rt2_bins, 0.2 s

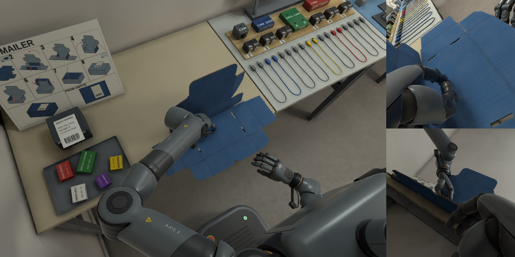R 310 -133 779, 72 42 -55, 48 27 84, 57, tips 17 10 124, 27 83 125, 6 84 125, -16 84 121. L 521 37 866, -2 6 -100, -10 99 6, 0, tips 36 -77 94, 30 -110 121, 6 -40 64, -13 -38 60. Base. Camera 213 315 1791, 34 -26 -90, -49 -87 7

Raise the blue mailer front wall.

0 128 128 128 128 128 128 104 135 132 128 128 133 128 128 130 128 128 129 128 128 128 128 128 128 128 255 128 128 128 128 128 128 128 128 128 128 128 128 128 128 128
